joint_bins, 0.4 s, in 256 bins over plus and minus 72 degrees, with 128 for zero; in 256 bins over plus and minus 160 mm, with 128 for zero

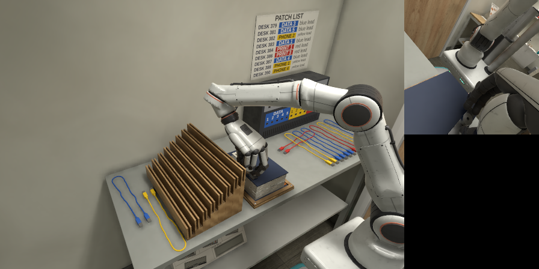R joints -31 25 79 -58 153 126, 447 232 125, -3 -1 -100, -93 -37 3, 33, tips 21 39 177, 34 93 178, 9 94 178, -14 57 92, -30 55 84. Torso joints 345. Base. Camera -99 696 705, 76 -37 -53, -45 -89 -1

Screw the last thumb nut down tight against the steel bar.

109 116 145 109 99 85 63 128 128 128 128 128 128 128 128 128 128 128 129 128 128 128 128 128 128 128
